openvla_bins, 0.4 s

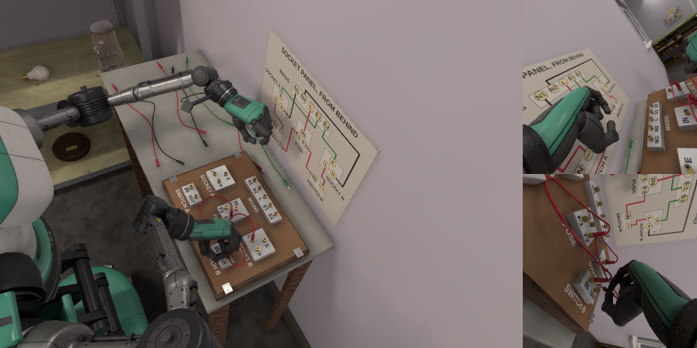R -73 195 864, 38 85 37, 83 -48 27, 0, tips 19 37 106, 19 54 107, 6 45 62, -10 43 56, -22 42 50. L -3 -76 956, 37 77 52, -72 -12 69, 5, tips 18 -32 106, 18 -62 108, 6 -43 74, -10 -40 66, -21 -39 60. Base. Camera 900, 10 -57 -82

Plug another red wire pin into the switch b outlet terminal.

128 127 128 130 128 128 0 128 128 128 128 128 128 128 128 128 128 128 128 128 128 128 128 128 128 128 128 128 15 128 128 128 128 128 128 128 128 128 128 128 128 128 128 128 128 128 128
